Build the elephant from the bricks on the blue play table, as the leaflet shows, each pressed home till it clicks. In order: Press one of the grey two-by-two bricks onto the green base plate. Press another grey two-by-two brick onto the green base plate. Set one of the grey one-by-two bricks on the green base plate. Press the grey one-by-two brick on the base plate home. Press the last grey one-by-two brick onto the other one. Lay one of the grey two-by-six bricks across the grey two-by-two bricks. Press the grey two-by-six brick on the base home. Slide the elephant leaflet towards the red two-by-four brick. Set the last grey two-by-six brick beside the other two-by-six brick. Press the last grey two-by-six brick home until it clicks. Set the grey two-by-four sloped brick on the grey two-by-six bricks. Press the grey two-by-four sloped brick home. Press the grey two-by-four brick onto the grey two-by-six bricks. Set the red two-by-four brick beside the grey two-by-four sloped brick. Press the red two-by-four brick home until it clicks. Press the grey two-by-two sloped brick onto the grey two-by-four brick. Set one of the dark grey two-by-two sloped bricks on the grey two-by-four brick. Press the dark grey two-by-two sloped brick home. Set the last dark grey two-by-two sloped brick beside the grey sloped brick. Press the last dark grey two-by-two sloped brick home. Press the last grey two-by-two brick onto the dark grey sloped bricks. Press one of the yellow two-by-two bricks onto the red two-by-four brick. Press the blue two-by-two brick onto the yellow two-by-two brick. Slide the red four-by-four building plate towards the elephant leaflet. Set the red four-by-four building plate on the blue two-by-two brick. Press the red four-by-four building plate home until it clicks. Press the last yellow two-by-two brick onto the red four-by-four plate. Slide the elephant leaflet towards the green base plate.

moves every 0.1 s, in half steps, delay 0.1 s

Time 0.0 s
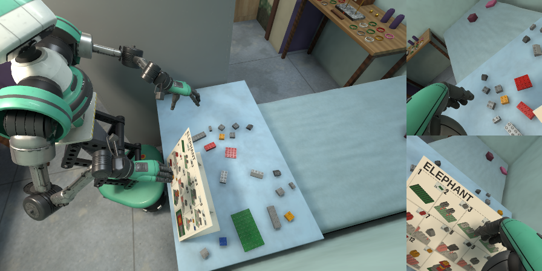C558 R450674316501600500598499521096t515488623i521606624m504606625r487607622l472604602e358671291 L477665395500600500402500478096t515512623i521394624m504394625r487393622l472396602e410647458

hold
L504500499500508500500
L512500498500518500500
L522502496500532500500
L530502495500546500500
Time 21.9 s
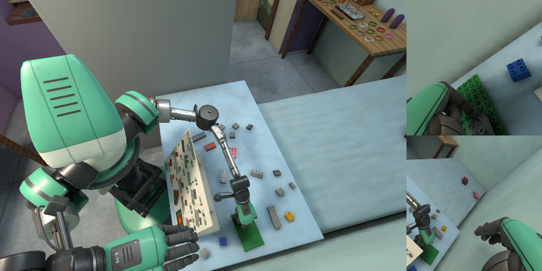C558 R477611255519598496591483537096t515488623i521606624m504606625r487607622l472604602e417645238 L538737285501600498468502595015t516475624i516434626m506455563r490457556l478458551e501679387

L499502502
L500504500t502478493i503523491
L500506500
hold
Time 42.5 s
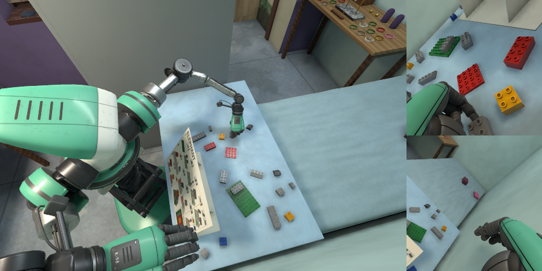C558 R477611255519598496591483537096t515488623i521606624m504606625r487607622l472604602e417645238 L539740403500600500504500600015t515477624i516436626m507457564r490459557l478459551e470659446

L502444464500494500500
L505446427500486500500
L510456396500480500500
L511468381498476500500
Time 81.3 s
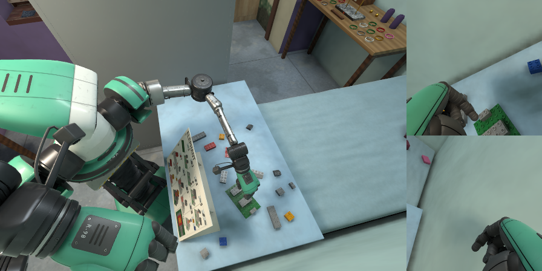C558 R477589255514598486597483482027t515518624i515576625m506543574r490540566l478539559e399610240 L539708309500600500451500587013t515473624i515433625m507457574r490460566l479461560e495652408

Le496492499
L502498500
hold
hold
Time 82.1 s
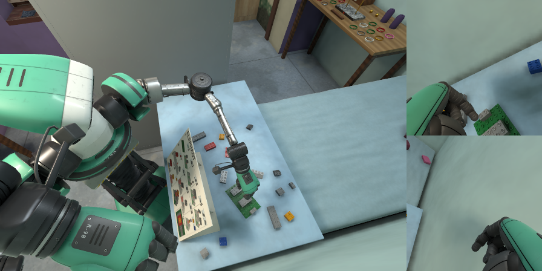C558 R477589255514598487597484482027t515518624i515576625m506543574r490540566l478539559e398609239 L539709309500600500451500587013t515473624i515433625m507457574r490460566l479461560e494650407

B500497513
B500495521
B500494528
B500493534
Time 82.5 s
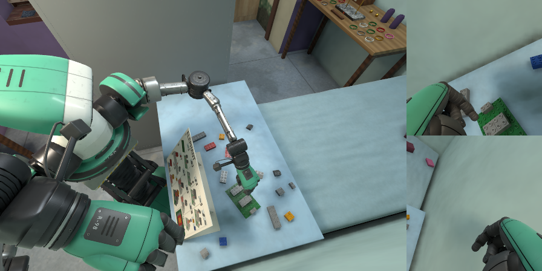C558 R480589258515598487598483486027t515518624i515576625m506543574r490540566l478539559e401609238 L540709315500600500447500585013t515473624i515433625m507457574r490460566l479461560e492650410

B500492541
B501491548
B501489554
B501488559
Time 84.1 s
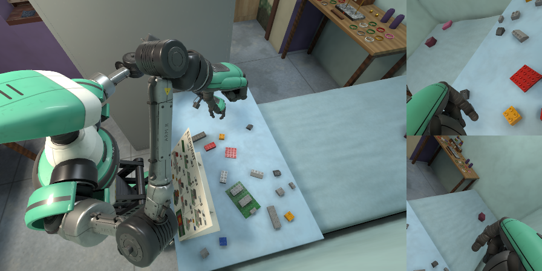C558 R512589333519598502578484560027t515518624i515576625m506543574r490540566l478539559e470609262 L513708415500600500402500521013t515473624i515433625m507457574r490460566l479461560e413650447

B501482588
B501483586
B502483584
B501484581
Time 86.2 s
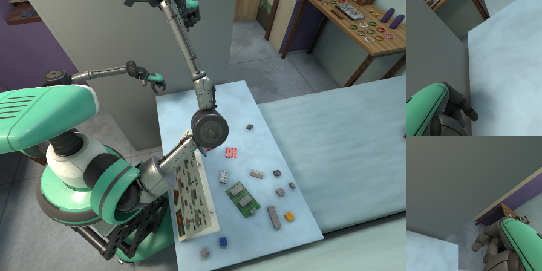C558 R485589404513598514517483597027t515518624i515576625m506543574r490540566l478539559e502609325 L430708464500600500414500450013t515473624i515433625m507457574r490460566l479461560e332650419

E486501
E463501
E432502
E400503
E372503
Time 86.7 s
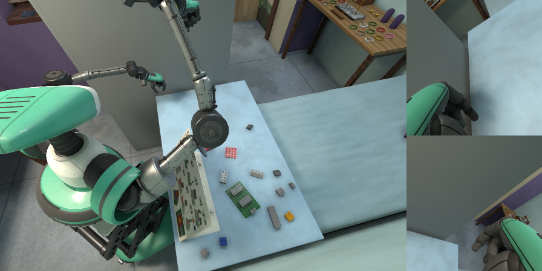C558 R485589404513598514517483597027t515518624i515576625m506543574r490540566l478539559e502609325 L430708464500600500414500450013t515473624i515433625m507457574r490460566l479461560e332650419

E351504
E337504
E332505
E336504
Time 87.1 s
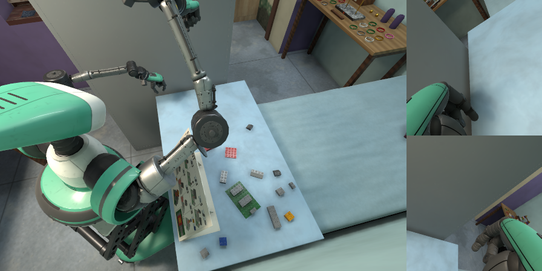C558 R485589404513598514517483597027t515518624i515576625m506543574r490540566l478539559e502609325 L430708464500600500414500450013t515473624i515433625m507457574r490460566l479461560e332650419

E349504
E370503
E399503
E432502
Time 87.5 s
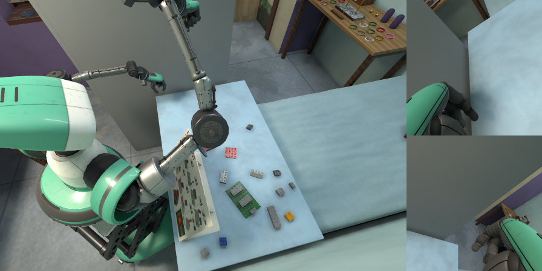C558 R485589404513598514517483597027t515518624i515576625m506543574r490540566l478539559e502609325 L430708464500600500414500450013t515473624i515433625m507457574r490460566l479461560e332650419

hold
hold
hold
hold
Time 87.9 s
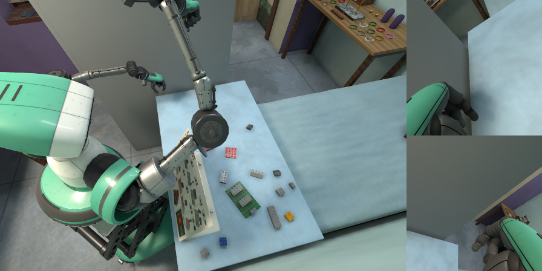C558 R485589404513598514517483597027t515518624i515576625m506543574r490540566l478539559e502609325 L430708464500600500414500450013t515473624i515433625m507457574r490460566l479461560e332650419

hold
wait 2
R515514489500504500500
R532532479498506500500
R554554466498510500500
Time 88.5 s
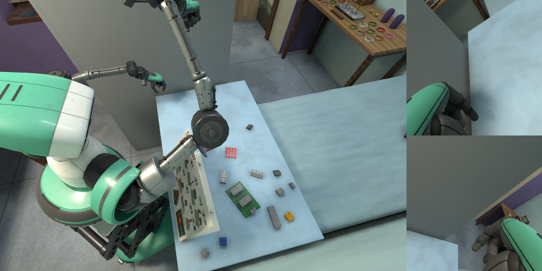C558 R485589403513598514518483597027t515518624i515576625m506543574r490540566l478539559e503610324 L430708464500600500414500450013t515473624i515433625m507457574r490460566l479461560e332650419

R568568459498514500500
R579578454496518499500
R582582450496518499500
R583582448496518499500e537550418
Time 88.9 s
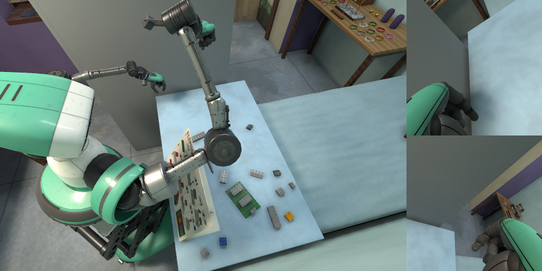C558 R498603395515598511527485595027t515518624i515576625m506543574r490540566l478539559e512620314 L430708464500600500414500450013t515473624i515433625m507457574r490460566l479461560e332650419

R583582448496518499500
R583582448496518499500
R585586449494518501500
R584584451494518501500
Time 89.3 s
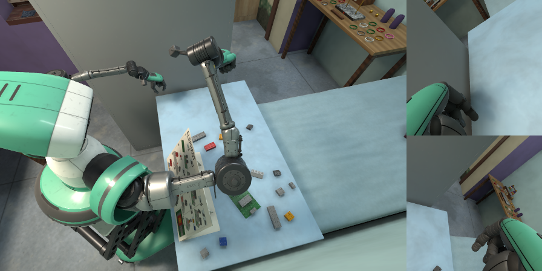C558 R515620384517598507539487591027t515518624i515576625m506543574r490540566l478539559e518631297 L430708464500600500414500450013t515473624i515433625m507457574r490460566l479461560e332650419

R584584451496518499500
R583584448496518499500
R583584448496518499500
R582584450496518499500
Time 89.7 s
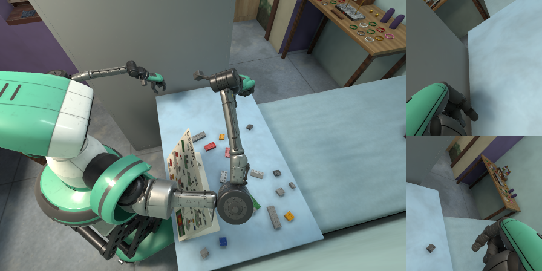C558 R533638374517598502550490586027t515518624i515576625m506543574r490540566l478539559e518638280 L430708464500600500414500450013t515473624i515433625m507457574r490460566l479461560e332650419

R582586450496518499500
R580590452496518501500
R577592453496518501500
R577592453498518500500
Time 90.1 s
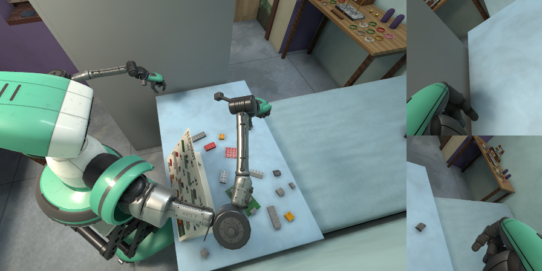C558 R549656363517598497561492579027t515518624i515576625m506543574r490540566l478539559e515640267 L430708464500600500414500450013t515473624i515433625m507457574r490460566l479461560e332650419

R576594453498518500500
R576594453496518499500
R575594455496518499500
R575594455496518499500
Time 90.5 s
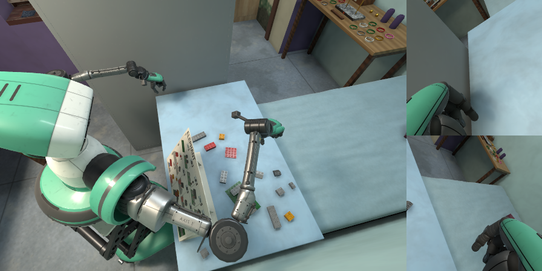C558 R565675353516598492570494571027t515518624i515576625m506543574r490540566l478539559e513640260 L430708464500600500414500450013t515473624i515433625m507457574r490460566l479461560e332650419

R575594455498518501500
R575594455498518501500
R575594455496518499500
R575594455496518499500
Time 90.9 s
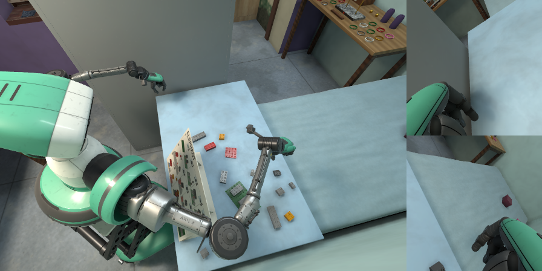C558 R580694344513598488579497562027t515518624i515576625m506543574r490540566l478539559e513642261 L430708464500600500414500450013t515473624i515433625m507457574r490460566l479461560e332650419

R575596455496518501500
R575594457498518501500e511530540
R572592458498516500500e513532548
R567582463498514500500
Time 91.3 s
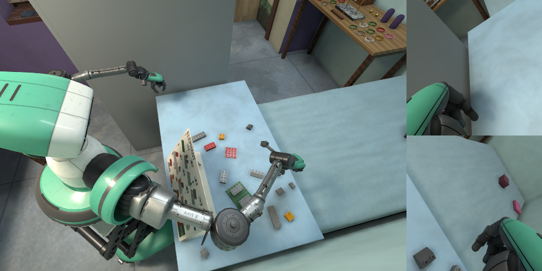C558 R596714334510598484586499551027t515518624i515576625m506543574r490540566l478539559e515648267 L430708464500600500414500450013t515473624i515433625m507457574r490460566l479461560e332650419

R555574468498514500500
R538560479498510500500
R521544489499506498500
R509524496
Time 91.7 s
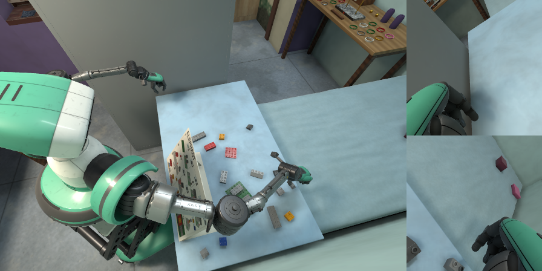C558 R607730326508598481590500543027t515518624i515576625m506543574r490540566l478539559e516656277 L430708464500600500414500450013t515473624i515433625m507457574r490460566l479461560e332650419

hold
R500500502500500500500
hold
hold
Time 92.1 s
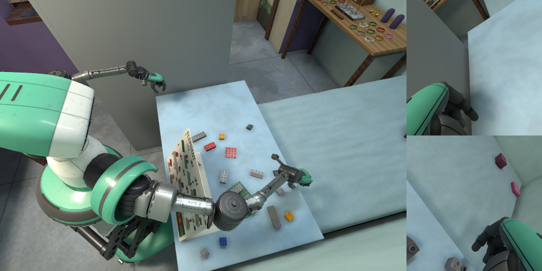C558 R609733326509598481591500542027t515518624i515576625m506543574r490540566l478539559e516657280 L430708464500600500414500450013t515473624i515433625m507457574r490460566l479461560e332650419

hold
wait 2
R501498502
hold
hold
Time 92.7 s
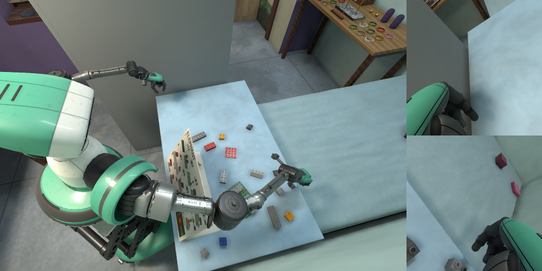C558 R609733326509598481591500542027t515518624i515576625m506543574r490540566l478539559e516658280 L430708464500600500414500450013t515473624i515433625m507457574r490460566l479461560e332650419

hold
R497514495500502500500t500504500i499499500
R496530493t500506500i499496500
R495534495
R499528498t500505500i500496501
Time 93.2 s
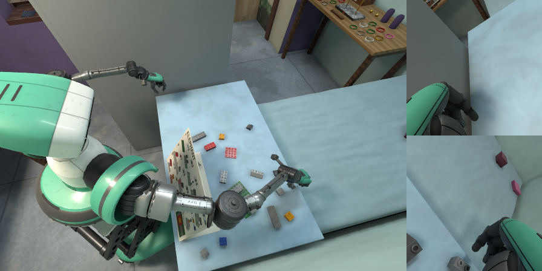C558 R608736326508598481591500541024t515521624i515575625m506543574r490540566l478539559e516659281 L430708464500600500414500450013t515473624i515433625m507457574r490460566l479461560e332650419

R498518500t500504500i500496500
R500510500t500504500i500496500
Rt500504500i500494500
Rt500504500
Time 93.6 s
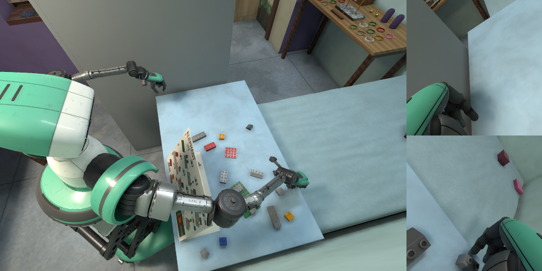C558 R608740326508598481591500541017t515525624i515571625m506543574r490540566l478539559e516661282 L430708464500600500414500450013t515473624i515433625m507457574r490460566l479461560e332650419

Rt500504500i500495500
Rt500504500i501494500
Rt500504500i501494500
Rt500504500i501494500
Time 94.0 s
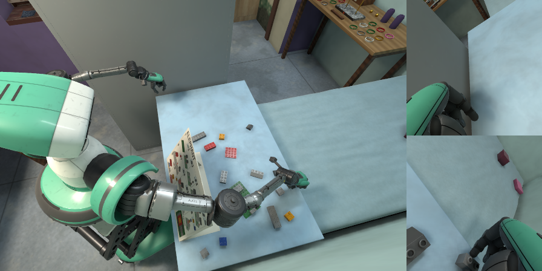C558 R608740325509598481591500541009t515531624i515565626m506543574r490540566l478539559e516661283 L430708464500600500414500450013t515473624i515433625m507457574r490460566l479461560e332650419

Rt500504500i500494500
Rt500501499i500498499
Rt501508497i501492497m500500499r500500499
Rt501515495i502486494m500500497r500500497l501500497
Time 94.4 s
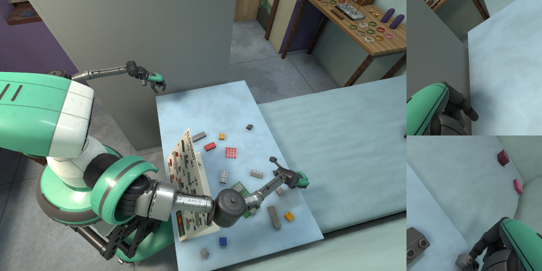C558 R608740325509598481591500541004t515533625i516560626m506543574r490540566l478539559e516661283 L430708464500600500414500450013t515473624i515433625m507457574r490460566l479461560e332650419

Rt502519493i503482493
Rm500500497r500500497
R500496500t502518494m500500497r500500497l501501498
R500480500m500500497l501501498
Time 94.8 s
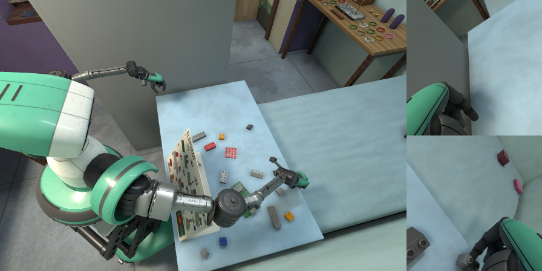C558 R608740325509598481591500541002t515534624i516559625m506544571r490540563l479539556e516661283 L430708464500600500414500450013t515473624i515433625m507457574r490460566l479461560e332650419

R494460499500504500500m500500497r500500497l500501498
R473448485500520500500
R448450471500538500500m500500497r500501497l500500498
R427464455500554500500
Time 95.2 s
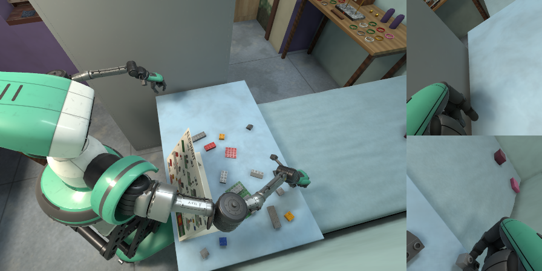C558 R607735325508598481592500539002t515534624i516559625m506544568r490540560l479540554e516657277 L430708464500600500414500450013t515473624i515433625m507457574r490460566l479461560e332650419

R414478448500564500500m500500497r500501498l500501498
R408486446500570502500
R408490446500572502500m500500497r500501498
R409490445498572501500
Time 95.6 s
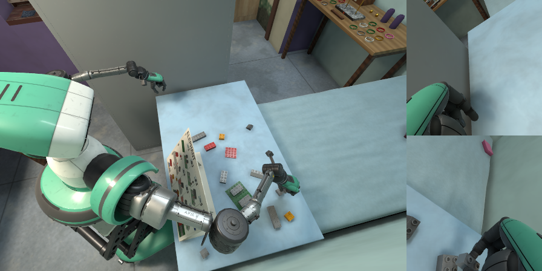C558 R589728315500598480600499495002t515534624i516559625m507544565r490541557l478541552e514649264 L430708464500600500414500450013t515473624i515433625m507457574r490460566l479461560e332650419

R409490445498572501500
R409490445500570502500m500501499r499502499l500500499
R410492447500568502500
R419496451497562503500
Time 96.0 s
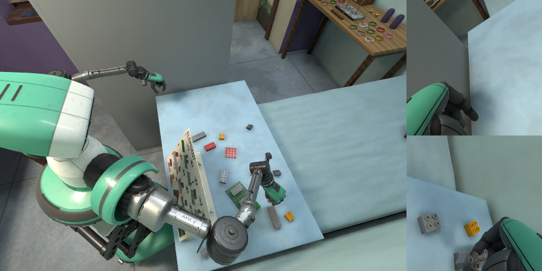C558 R570726304491598483585499448003t515534624i516559625m507544563r490542556l478542551e512645259 L430708464500600500414500450013t515473624i515433625m507457574r490460566l479461560e332650419

R432500459497554503500
R451508472500536502500
R469514482500522502500
R485512492
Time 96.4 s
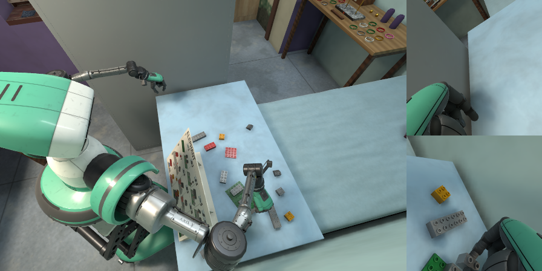C558 R556726296485598487561499421003t515534624i516559625m507545562r490543555l478542551e510642255 L430708464500600500414500450013t515473624i515433625m507457574r490460566l479461560e332650419

R495506497
hold
hold
R500506500
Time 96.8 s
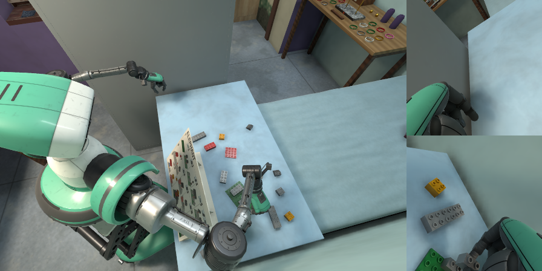C558 R554728295484598487558499418003t515534624i516559625m507545562r490543556l478542551e510643255 L430708464500600500414500450013t515473624i515433625m507457574r490460566l479461560e332650419

R498512500500502500500
R499514498
R499514498500502500500
R499514498500502500500
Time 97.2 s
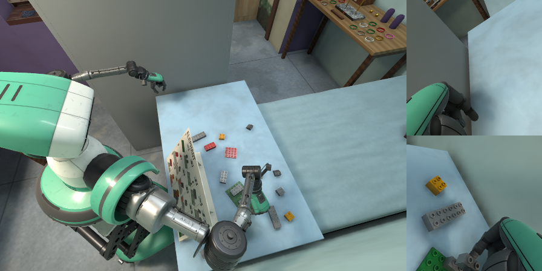C558 R554729295483598488557499418003t515534624i516559625m507545562r490543556l478542551e511643256 L430708464500600500414500450013t515473624i515433625m507457574r490460566l479461560e332650419

R499514498
R498510500500502500500
R500506500
R500504500
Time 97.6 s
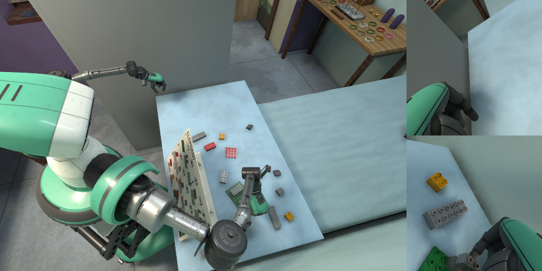C558 R554732295483598488556499417003t515534624i516559625m507545562r490543556l478542551e511644257 L430708464500600500414500450013t515473624i515433625m507457574r490460566l479461560e332650419

R500504500
R500506500
R500504500
hold
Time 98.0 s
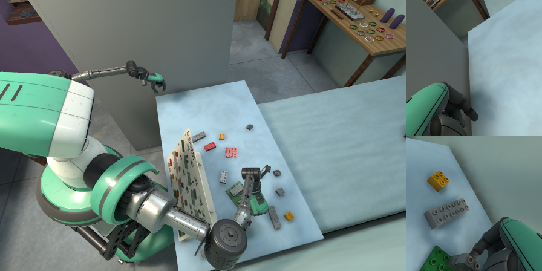C558 R554733295483598488556499417003t515534624i516559625m507545562r490543556l478542551e511645257 L430708464500600500414500450013t515473624i515433625m507457574r490460566l479461560e332650419

hold
R500508500
R500512500498500500500
R498514500
